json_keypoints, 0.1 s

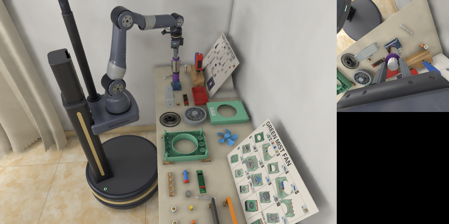R 498 76 1010, -1 1 -100, 59 81 0, 35. Base. Camera -98 -1127 1764, 29 67 -68, 90 -43 -3
{"arm": {"points": [499.7, 75.4, 1129.6, 482.2, 54.0, 1009.6, 514.5, 98.4, 1009.6]}, "base": [0.0, 0.0, 0.000]}

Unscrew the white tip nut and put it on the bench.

{"arm": {"points": [499.4, 74.7, 1130.1, 474.2, 63.2, 1010.1, 522.9, 88.5, 1010.0]}}
